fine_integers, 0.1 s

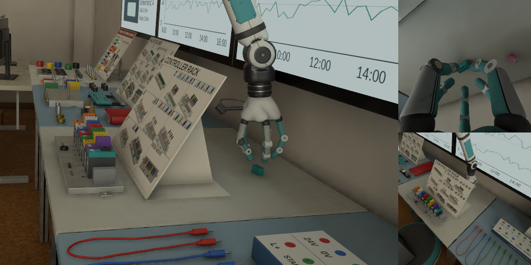R 666 -135 835, 13 -3 -99, 98 18 13, 46, tips 0 -31 147, 29 -9 147, 18 25 147, -18 25 146, -29 -9 147. Base. Camera 124 -1185 1160, 32 92 -24, 95 -31 9
66573,-13452,83521,19352,23140,939,4584,0,-3069,14677,2920,-940,14667,1799,2509,14658,-1830,2528,14631,-2904,-928,14679,0,0,0

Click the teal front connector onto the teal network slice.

66416,-13559,82724,19341,23147,944,4627,0,-3097,14711,2932,-938,14662,1866,2532,14657,-1812,2492,14716,-2917,-922,14674,-2,-1,2
